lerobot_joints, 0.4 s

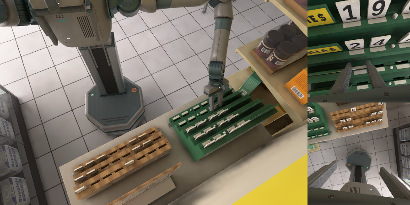R joints 133 10 -80 101 -44 96 -82, 359 53 643, 0 0 -100, 0 -100 0, 128. L joints 53 94 -86 107 58 -38 52, 459 669 125, 41 15 -90, 35 -94 0, 43. Torso joints 830. Base. Camera 867 236 1150, -42 7 -90, 14 99 1
{"right_j1.pos": 133.3, "right_j2.pos": 10.0, "right_j3.pos": -79.8, "right_j4.pos": 101.2, "right_j5.pos": -44.4, "right_j6.pos": 96.3, "right_j7.pos": -82.2, "right_grip.pos": 100, "left_j1.pos": 53.0, "left_j2.pos": 94.3, "left_j3.pos": -86.5, "left_j4.pos": 106.9, "left_j5.pos": 57.9, "left_j6.pos": -38.2, "left_j7.pos": 51.9, "left_grip.pos": 33, "t1.pos": 829.6, "forward.pos": 0.0, "left.pos": 0.0, "turn_left.pos": 0.0}

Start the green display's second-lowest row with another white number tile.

{"right_j1.pos": 133.3, "right_j2.pos": 10.0, "right_j3.pos": -79.8, "right_j4.pos": 101.1, "right_j5.pos": -44.4, "right_j6.pos": 96.3, "right_j7.pos": -82.2, "right_grip.pos": 100, "left_j1.pos": 52.3, "left_j2.pos": 93.6, "left_j3.pos": -87.1, "left_j4.pos": 106.2, "left_j5.pos": 56.8, "left_j6.pos": -37.1, "left_j7.pos": 53.0, "left_grip.pos": 26, "t1.pos": 829.6, "forward.pos": 0.0, "left.pos": -0.1, "turn_left.pos": 0.0}
